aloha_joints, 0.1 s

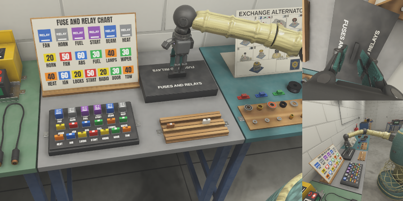R joints 98 48 86 88 96 93 -24, 831 -301 913, -1 0 -100, 90 -43 -1, 40. Torso joints 518. Base. Camera 109 450 1747, 53 -46 -71, -60 -79 6
[1.716, 0.834, 1.508, 1.535, 1.674, 1.622, -0.424, 0.35, 0.518, 0.000, 0.000, 0.000]

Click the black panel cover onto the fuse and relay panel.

[1.713, 0.841, 1.501, 1.527, 1.664, 1.616, -0.439, 0.35, 0.518, 0.000, 0.000, 0.000]
